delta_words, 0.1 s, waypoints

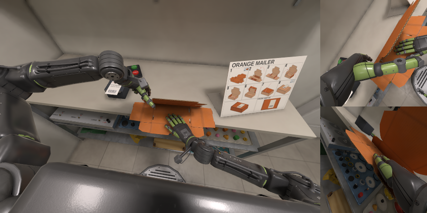R 86 596 249, -15 93 34, -42 -37 83, 30, tips 56 104 74, 27 143 97, 4 153 102, -18 145 98, -40 123 85. L -91 392 325, -10 98 -16, -54 -19 -82, 77, tips 118 2 55, 18 -108 122, 5 -71 125, -10 -40 66, -21 -39 60. Base. Head 8 54. Camera 1408, 0 80 59, 100 0 0

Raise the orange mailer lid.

R right 4 down 20 near 6 tipnear 5 tipright 2 close 15t499500500i501492508m504473521r500497503l500500500 L left 36 up 11 away 22 tipaway 0 close 1t500500500i500500500m500501500r500500500l500500500 B500500500 E499499
